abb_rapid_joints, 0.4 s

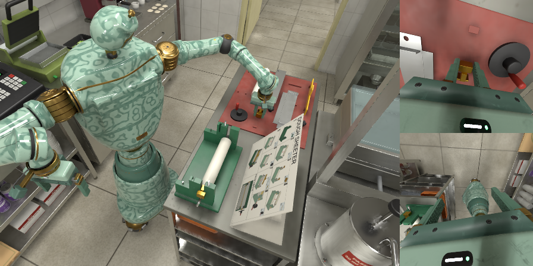R joints 120 77 -85 121 -127 142 -137, 359 -358 1140, 0 0 -100, -77 -64 0, 110. L joints 82 81 -86 89 115 -93 -31, 428 534 909, 0 1 -100, -92 -39 0, 31. Torso joints 321. Base. Camera 866 -313 1780, -47 46 -75, 68 73 1
T_ROB_R: MoveAbsJ [120.1,76.6,-84.8,121.2,-126.5,142.2,-137.5], vmax, fine, tool0;
T_ROB_R: g_MoveTo 110.0;
T_ROB_L: MoveAbsJ [81.6,80.5,-86.4,88.7,115.1,-93.1,-30.6], vmax, fine, tool0;
T_ROB_L: g_MoveTo 31.0;
Set_torso [320.9];
Set_base [0.0,0.0,0.0];

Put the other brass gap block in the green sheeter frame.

T_ROB_R: MoveAbsJ [120.1,76.7,-84.8,121.2,-126.5,142.2,-137.5], vmax, fine, tool0;
T_ROB_L: MoveAbsJ [82.4,80.7,-85.9,88.8,116.0,-94.8,-29.9], vmax, fine, tool0;
T_ROB_L: g_MoveTo 19.3;
Set_base [-0.1,0.0,0.0];
